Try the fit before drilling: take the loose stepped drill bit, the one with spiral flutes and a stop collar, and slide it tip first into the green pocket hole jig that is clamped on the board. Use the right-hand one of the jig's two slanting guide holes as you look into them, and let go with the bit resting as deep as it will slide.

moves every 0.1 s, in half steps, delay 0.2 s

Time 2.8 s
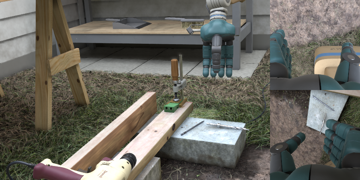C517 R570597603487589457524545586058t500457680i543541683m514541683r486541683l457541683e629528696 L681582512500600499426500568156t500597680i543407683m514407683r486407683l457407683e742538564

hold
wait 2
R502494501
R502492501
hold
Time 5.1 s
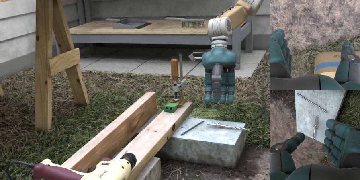C517 R570624604487590458527544585059t500456680i543541683m514541683r486541683l457541683e627550697 L681610513501600500426500568156t500597680i543407683m514407683r486407683l457407683e743563563

R497514497e486524507 L499514498e500536485
R499500498499500502500 L499502498
hold
hold
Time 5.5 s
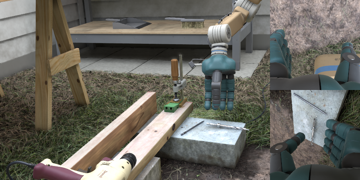C517 R570630603487589457527545585059t500456680i543541683m514541683r486541683l457541683e624556699 L681615512500600500426500567156t500597680i543407683m514407683r486407683l457407683e744571561

R501502502 L502502501500500500500
L502500501
Rt500490500i500492501m500492501r500492501l500492501
Ri500485497m500485497r500485497l500485497
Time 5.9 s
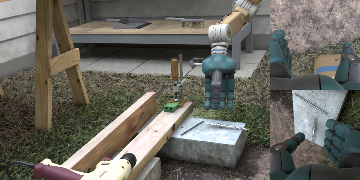C517 R570629603486589457527545585059t500456680i543541683m514541683r486541683l457541683e624556699 L681615512500600499426500567156t500597680i543407683m514407683r486407683l457407683e744572561

Ri500485497m500485497r500485497l500485497
Ri500485496m500485496r500485496l500485496
Ri500485495m500485495r500485495l500485495
Ri500485495m500485495r500485495l500485495
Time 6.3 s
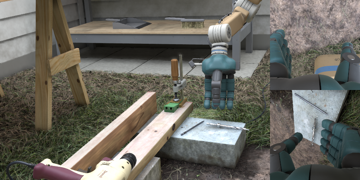C517 R570629603486589457527545585052t500448680i543527681m514527681r486527681l457527681e624556699 L681615512500600499426500567156t500597680i543407683m514407683r486407683l457407683e744572561

Ri500486494m500486494r500486494l500486494
Ri500486493m500486493r500486493l500486493
Ri500487494m500487494r500487494l500487494
Ri500489495m500489495r500489495l500489495
